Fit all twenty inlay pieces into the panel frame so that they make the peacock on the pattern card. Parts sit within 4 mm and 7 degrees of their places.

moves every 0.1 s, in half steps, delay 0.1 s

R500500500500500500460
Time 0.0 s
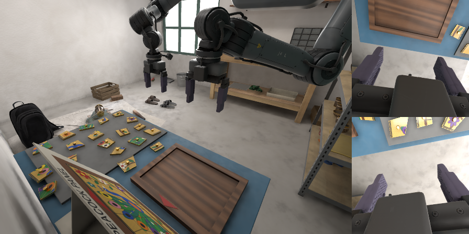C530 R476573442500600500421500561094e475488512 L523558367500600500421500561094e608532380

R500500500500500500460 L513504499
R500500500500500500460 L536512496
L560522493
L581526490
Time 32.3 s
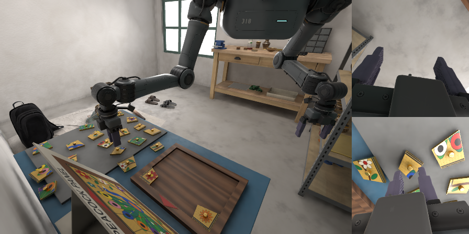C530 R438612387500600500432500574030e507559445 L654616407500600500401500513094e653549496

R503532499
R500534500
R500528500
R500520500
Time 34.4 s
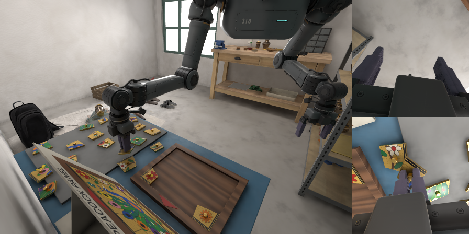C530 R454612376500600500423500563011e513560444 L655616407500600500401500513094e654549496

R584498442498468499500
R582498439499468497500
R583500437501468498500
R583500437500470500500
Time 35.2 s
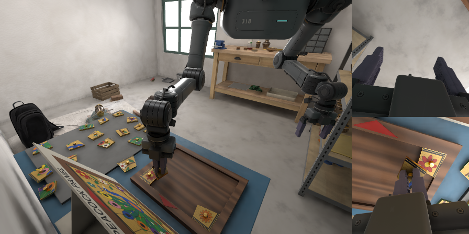C530 R491612348500600500402500519011e520558435 L655616407500600500401500513094e654549496

R573500429499470497500
R567502429501470498500
R559506432500470500500
R543512448498474499500
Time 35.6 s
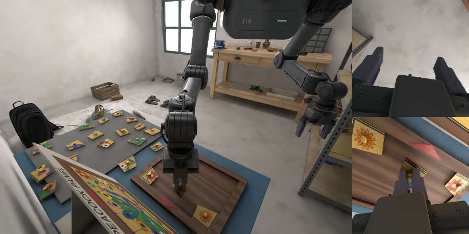C530 R506612333500600501400500495011e522553423 L655616407500600500401500513094e654549496

R526516465498480499500
R510510485498488499500
R501502496
R500500500500500500500
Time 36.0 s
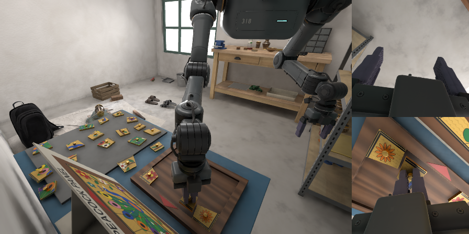C530 R511614326500600500402500482011e522548415 L655616407500600500401500513094e654549496

hold
hold
R500510500
R500520500502500501500
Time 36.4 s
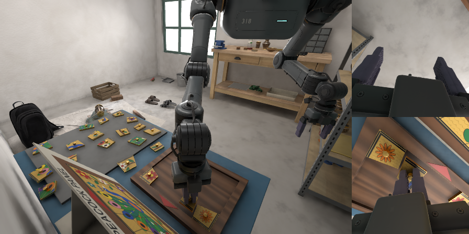C530 R511615326500600500402500483011e522548415 L655616407500600500401500513094e654549496

R500522500
R501520498
R500518496
R500512494500500500518
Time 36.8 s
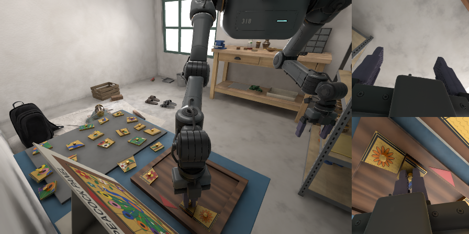C530 R512620326500600501402500483011e521547414 L654616407500600500401500513094e654549496

R500506494
hold
hold
hold
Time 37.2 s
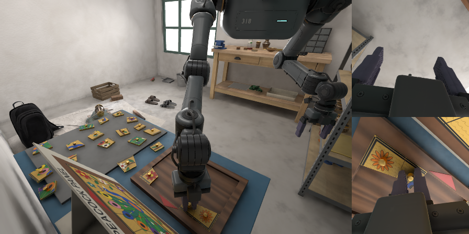C530 R512621325500600501402500483023e521546412 L654616407500600500401500513094e654549496

hold
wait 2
R499476504
R491454512
R469456538
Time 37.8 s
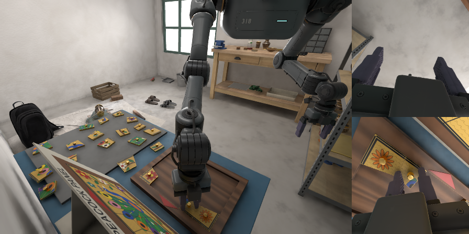C530 R511619325500600501402500482029e521546413 L655616407500600500401500513094e654549496

R447466563500498500500
R433482576
R429494576500498500500
R424498572500496500500
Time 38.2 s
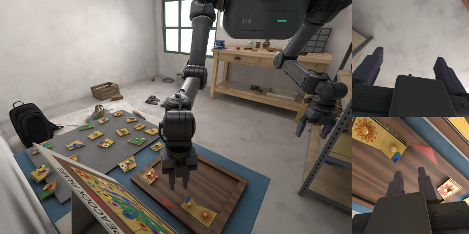C530 R502611337500600500402500481029e521554425 L654617407500600500401500513094e653549496

R422500571
R419502568502498501500
R418502565502496501500
R417500563
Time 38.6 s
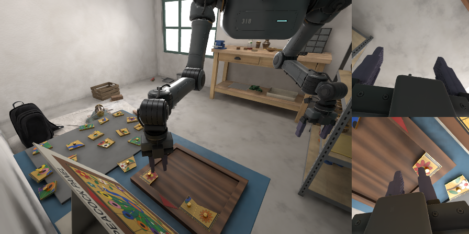C530 R485611353500600500402500479029e519558435 L654616407500600500401500513094e653549496

R419500562500498500500
R419500562500496500500
R418500561
R416500560500498500500
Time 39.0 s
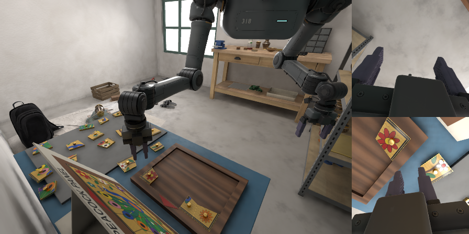C530 R466611367500600500403500476029e517559440 L654616407500600500401500513094e653549496

R416500560500496500500
R416500560
R418500561502498501500
R418500561502496501500
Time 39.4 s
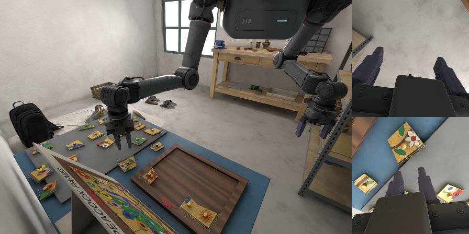C530 R448611381501600500403500474029e512559442 L654616407500600500401500513094e653549496

R416500560
R416500560499498502500
R416498560499498502500
R418498561500496500500
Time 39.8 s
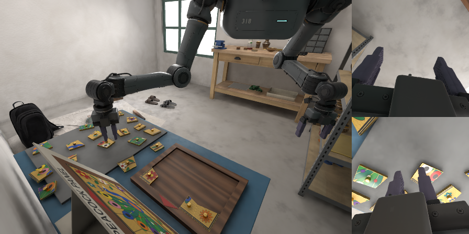C530 R429611395500600500404500472029e502557444 L654616407500600500401500513094e653549496

R418500559
R421500558500498500500
R427500554499496502500
R444504541
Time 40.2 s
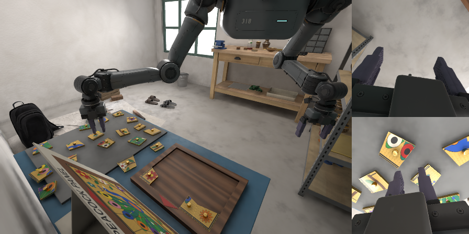C530 R411611409501600500405501470029e489551447 L654616407500600500401500513094e653549496

R464508527
R482506513
hold
hold
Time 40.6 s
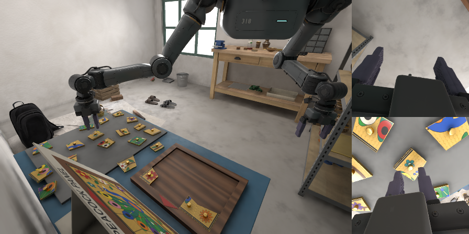C530 R402612415500600500405500469029e482547450 L654616407500600500401500513094e653549496

hold
R500512500
R500524500
R502534501
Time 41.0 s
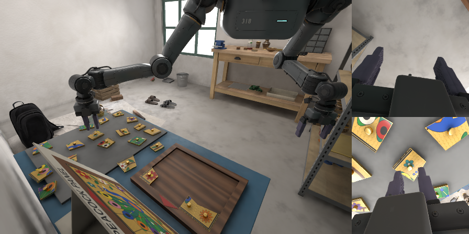C530 R402613415500600500405500469029e482547451 L654616407500600500401500513094e654549496

R502536501
R500528500
R498518499500498500500
hold
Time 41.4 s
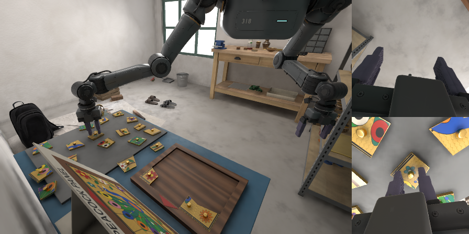C530 R402620415500600500405500469029e480546452 L655616407500600500401500513094e654549496

R501502498500500500500
hold
R502502501500500500471
hold
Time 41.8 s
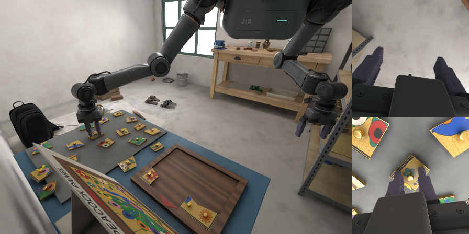C530 R402621415500600500405500468029e480546452 L654616407500600500401500513094e654549496

hold
hold
hold
hold
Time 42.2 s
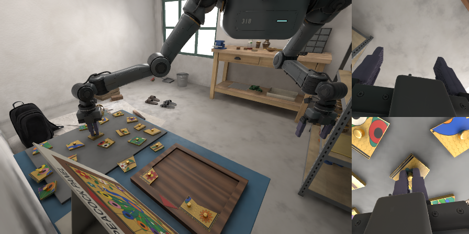C530 R402622415500600500405500468011e480546452 L654616407500600500401500513094e654549496

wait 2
R501480496
R507460492500502500500
R530456477500510500500
R553464462500520500500
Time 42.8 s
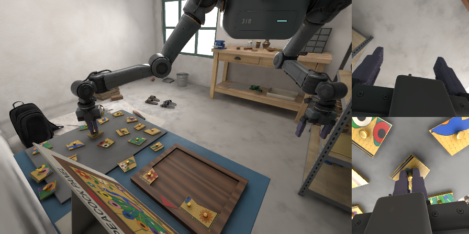C530 R403617414500600500405500468011e481547451 L654616407500600500401500513094e654549496

R569478451501528498500
R573490446501534498500
R572496446500538500500
R573498446500538500500
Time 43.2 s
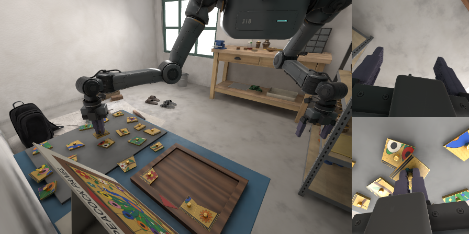C530 R417612404500600500401500489011e494554447 L655616407500600500401500513094e654549496

R575500447500538500500
R573502446501538498500
R572500446501536498500
R572498446500536500500
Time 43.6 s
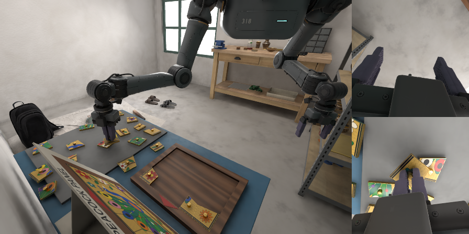C530 R433612392500600500402500519011e505558445 L655616407500600500401500513094e654549496

R573500446500538500500
R575502447500538500500
R573500446500536500500
R573500446500536500500
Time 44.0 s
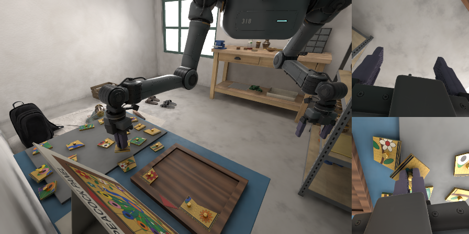C530 R449612380500600500411500546011e512560444 L655616407500600500401500513094e654549496

R572500444500538500500
R572500444498538499500
R572498444498536499500
R570500443500536500500
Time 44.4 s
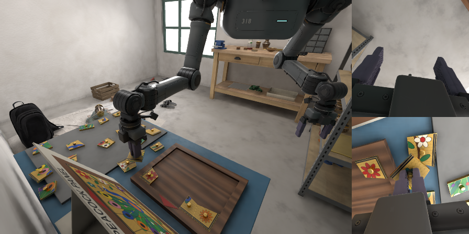C530 R466612367500600500428500570011e516560443 L655616407500600500401500513094e654549496

R569500440500538500500
R565500439500538500500
R560504441500536500500
R551508444500536500500
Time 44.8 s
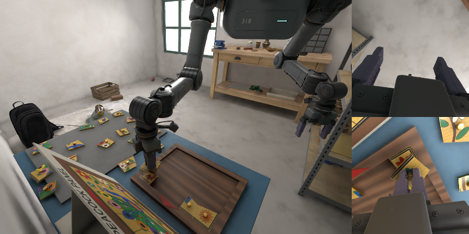C530 R481612354500600500451500587011e517558436 L655616407500600500401500513094e654549496

R537512458498532499500
R522516474498524499500
R510512491500512500500
hold
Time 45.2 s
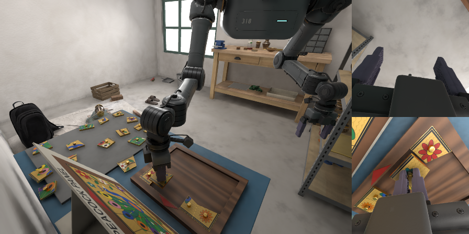C530 R489615344500600500474500596011e520556429 L655616407500600500401500513094e654549496

hold
hold
hold
R500508500
R500516500
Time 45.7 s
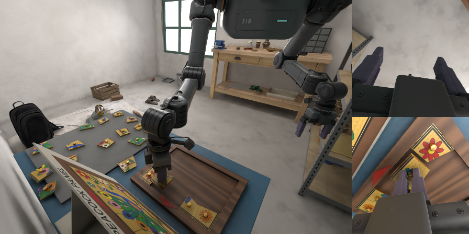C530 R490615344500600500475500597011e520556429 L655616407500600500401500513094e654549496

R500520500
R498520499
R496518499
R494512498498500499518
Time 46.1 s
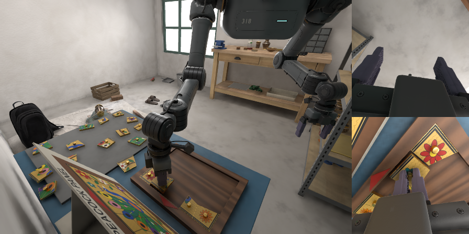C530 R490619344500600500475500597011e520555428 L655616407500600500401500513094e654549496

R494506500
hold
hold
hold
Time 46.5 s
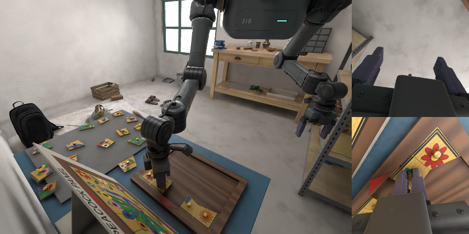C530 R489621344500600500475501597011e521555428 L655616407500600500401500513094e654549496

R500500500
hold
hold
R499476504
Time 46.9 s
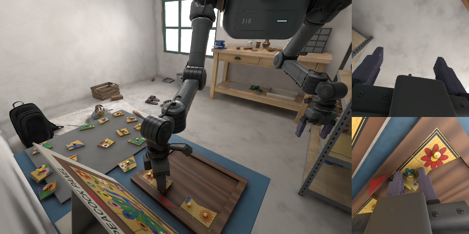C530 R489621344500600500475501597029e521555428 L654616407500600500401500513094e654549496

R497456514
R488456543502506501500
R483466575503514499500
R480480595501520498500
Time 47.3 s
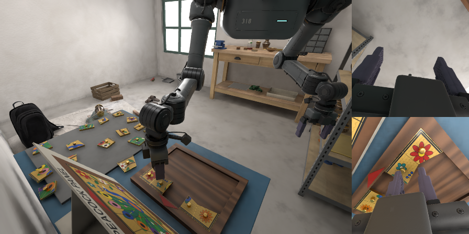C530 R487613351500600500478500598029e519557433 L654616407500600500401500513094e653549496

R478492600500526500500
R476498600502528501500
R476500598502526501500
R476502598500526500500
